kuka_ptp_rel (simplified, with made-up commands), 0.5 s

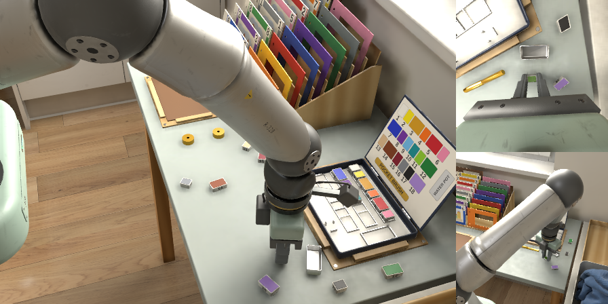R joints 45 56 35 106 -53 36 -135, 514 -151 17, 0 0 -100, -36 -93 0, 18. Torso joints 541. Base. Camera 265 -644 726, 23 71 -67, 95 -30 0

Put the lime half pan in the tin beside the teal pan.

PTP_REL {A1 -0.07, A2 -2.89, A3 1.09, A4 -0.45, A5 4.23, A6 2.22, A7 4.32}
GRIP(16.5)
